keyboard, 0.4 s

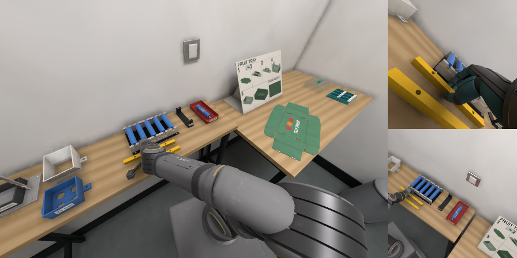R -195 462 304, -14 96 24, -48 -27 83, 10, tips 13 27 104, 18 49 105, 3 49 105. Camera 479, 0 73 69, 100 0 0

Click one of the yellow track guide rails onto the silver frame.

> x10 thumb 0 2 0 index 0 -2 -1 middle 0 -1 0
